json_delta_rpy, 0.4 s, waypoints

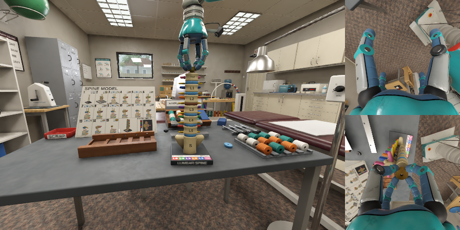R 525 -296 319, 0 -1 -100, -48 88 -1, 26, tips 0 -20 123, 18 0 124, 0 19 123, -21 0 123. L 361 259 308, 0 0 -100, 0 -100 0, 126, tips 0 73 123, 73 0 123, 0 -73 123, -73 0 123. Base. Head -27 11. Camera 161 -42 246, 88 -44 -19, -45 -89 0

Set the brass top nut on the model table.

{"right": {"position": {"x": 0.6, "y": -0.2, "z": 0.2}, "rotation": {"roll": 0.1, "pitch": 0.1, "yaw": 55.7}, "grip": 0.05, "thumb": {"thumb_x": 0.0, "thumb_y": 17.5, "thumb_z": -7.1}, "index": {"index_x": -18.6, "index_y": 0.0, "index_z": -10.8}, "middle": {"middle_x": 0.0, "middle_y": -19.7, "middle_z": -9.8}, "ring": {"ring_x": 20.9, "ring_y": 0.0, "ring_z": -9.6}}, "left": {"position": {"x": 0.2, "y": -0.1, "z": 0.0}}, "base": {"forward": 0.2, "left": 0.0, "turn_left": 0.0}, "head": {"pan": 0.0, "tilt": 0.1}}
